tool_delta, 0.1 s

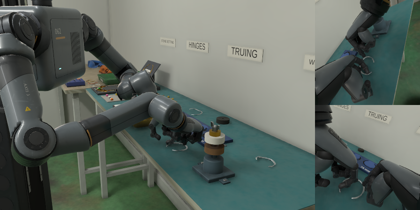R 94 405 945, -2 93 36, 82 -19 54, 0, tips 23 44 81, 24 48 124, 6 44 75, -13 40 67. L 15 418 996, -16 99 3, -97 -16 21, 8, tips 17 -31 107, 26 -68 114, 6 -44 74, -13 -40 67. Camera 433, 0 27 96, 100 1 0

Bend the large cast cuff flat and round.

R505487498495500511500t500500499i500499500m500500500r500501500 L495491497506497519497t500500500i500507495m500500500r500500500
